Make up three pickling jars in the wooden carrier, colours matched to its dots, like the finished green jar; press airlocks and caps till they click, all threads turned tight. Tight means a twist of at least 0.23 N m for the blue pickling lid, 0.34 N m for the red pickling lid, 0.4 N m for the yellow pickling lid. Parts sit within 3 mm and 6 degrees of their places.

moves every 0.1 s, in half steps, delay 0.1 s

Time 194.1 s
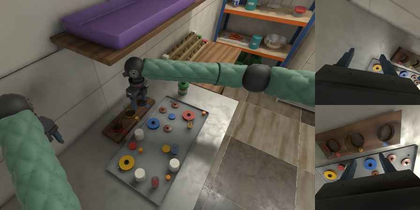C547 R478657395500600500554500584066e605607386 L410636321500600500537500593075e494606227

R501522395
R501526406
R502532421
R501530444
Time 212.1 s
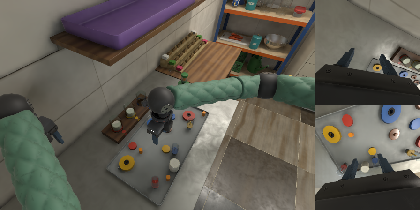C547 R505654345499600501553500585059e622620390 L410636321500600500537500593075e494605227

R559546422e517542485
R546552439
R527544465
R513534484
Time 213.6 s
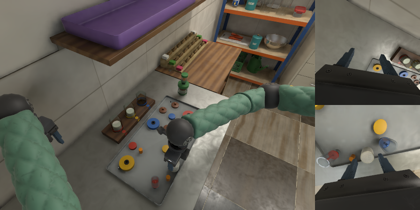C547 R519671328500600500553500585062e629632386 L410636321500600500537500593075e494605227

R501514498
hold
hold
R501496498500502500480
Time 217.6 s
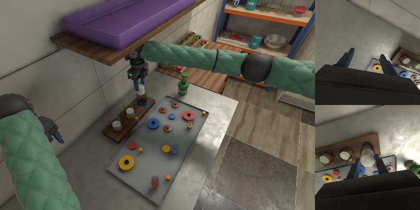C547 R477649421500600500554500584041e602595388 L410636321500600500538500593075e494606227

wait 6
R501494496
hold
hold
hold
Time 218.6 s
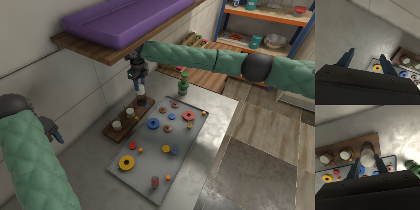C547 R477649421500600500554500584041e602595388 L410636321500600500537500593075e494606227

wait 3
R502504494
R502516494
R501530496
R501540496e464508471
R501536496
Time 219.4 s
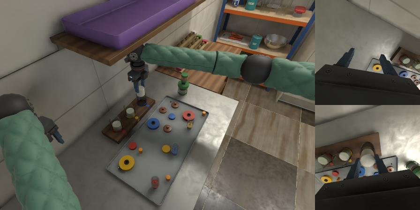C547 R477653421500600499554500584041e601597387 L410636321500600500537500593075e494606227

R501522498502500501511
R501510496
hold
R503496497
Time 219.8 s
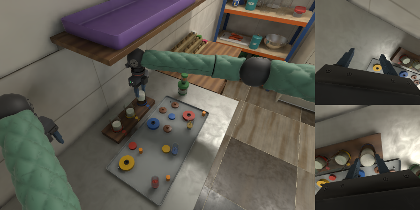C547 R477659421500600500554500584053e601599387 L410636321500600500537500593075e494605227

hold
hold
hold
hold
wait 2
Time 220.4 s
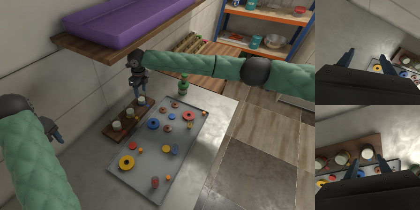C547 R477659421500600500554500584052e601599387 L410636321500600500537500593075e494605227

R501484496
R506474496500500500497
R522474489
R544484481500500500497
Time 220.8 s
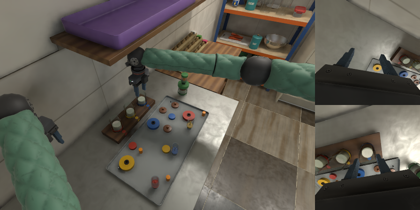C547 R478656420500600500554500584049e602598387 L410636321500600500537500593075e494605227

R566504475
R581522470500500500497
R586538468e566536522
R582546466498498499497e562532518
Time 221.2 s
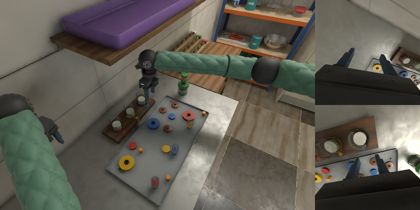C547 R493659415500600501554499584044e617604395 L410636321500600500537500593075e494605227

R575550470
R560548474500500500497
R536538484
R517528490498500499497
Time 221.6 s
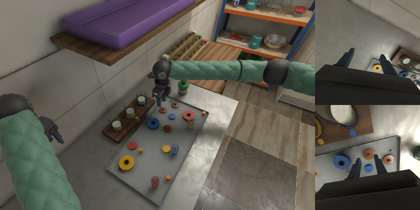C547 R507670410500600501553499585038e633610400 L410636321500600500537500593075e494605227

hold
R501502496500500500497
hold
hold
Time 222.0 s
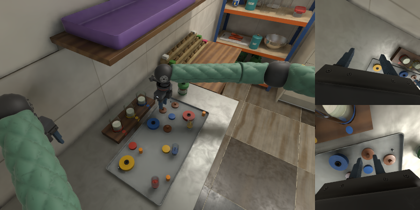C547 R508673410500600500553500585032e635612400 L410636321500600500537500593075e494605227

R503494499
hold
hold
hold
hold
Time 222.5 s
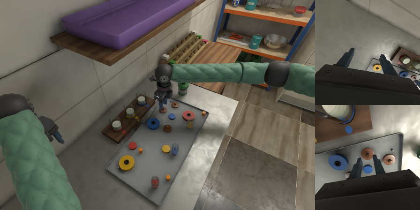C547 R508672410500600500553500585032e636612400 L410636321500600500537500593075e494605227

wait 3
R501510498
R499522497
R499528497
R499526497
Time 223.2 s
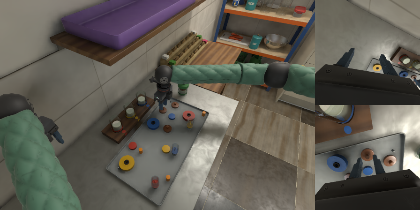C547 R508675410500600500553500585032e635613399 L410636321500600500537500593075e494605227

R501514496
R501502496
hold
R501496498500500500478
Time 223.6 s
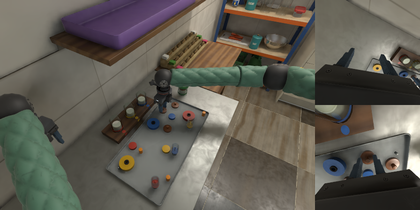C547 R508679410500600500553500585032e635614398 L410636321500600500537500593075e494605227

hold
hold
hold
hold
